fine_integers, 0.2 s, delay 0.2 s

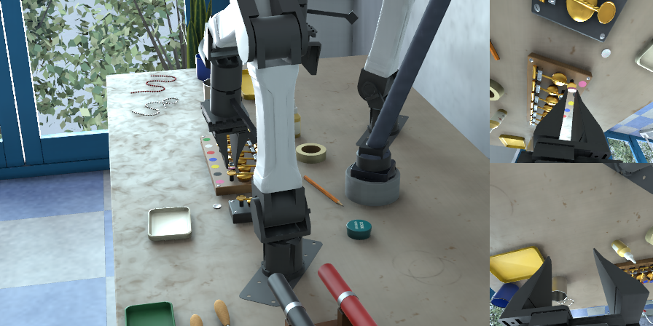R 251 -348 115, 5 5 -100, -56 83 1, 75. L 253 78 58, 13 -15 -98, 75 66 0, 14. Camera -344 1312 705, 38 -82 -43, -91 -41 -3
25050,-34818,11502,-9004,29490,497,7452,25271,7763,5821,12120,26928,-1251,1407

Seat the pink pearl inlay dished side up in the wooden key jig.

25076,-34817,11494,-9004,29493,492,7452,25266,7769,5201,12120,26928,-1251,1300
